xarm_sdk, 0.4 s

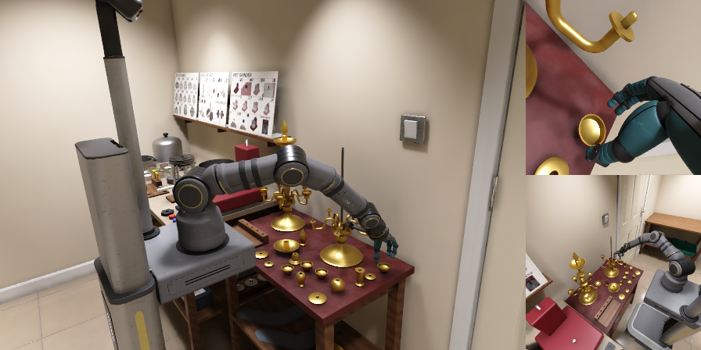R 607 -198 62, 0 0 -100, 100 1 0, 54, tips 12 6 105, 20 73 106, 5 73 105. Base. Camera -271 -860 704, 51 80 -31, 83 -55 -6
arm.set_servo_cartesian([607.2, -198.5, 61.9, -179.8, -0.1, 90.3])
arm.set_gripper_position(574)
arm.move_thumb(12.2, 6.1, 104.7)
arm.move_index(20.0, 73.3, 105.7)
arm.move_middle(5.0, 72.9, 105.4)
base.move(0.0, 0.0, 0.0)

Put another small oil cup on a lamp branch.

arm.set_servo_cartesian([609.9, -199.0, 48.4, -180.0, 0.1, 90.4])
arm.set_gripper_position(577)
arm.move_thumb(12.3, 6.6, 104.7)
arm.move_index(20.0, 73.5, 105.7)
arm.move_middle(5.0, 73.1, 105.4)
